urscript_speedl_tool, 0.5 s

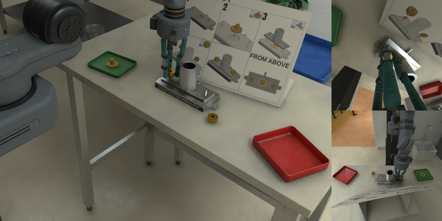R 45 669 1083, 0 100 0, 74 0 67, 30. Base. Camera 722, 3 61 79, 100 -4 0

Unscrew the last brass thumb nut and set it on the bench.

speedl(in_tool([0.000, -0.001, -0.002, 0.00, 0.00, -1.94]), a=5)
rq_move(255)
set_base([0.000, 0.000, 0.000])
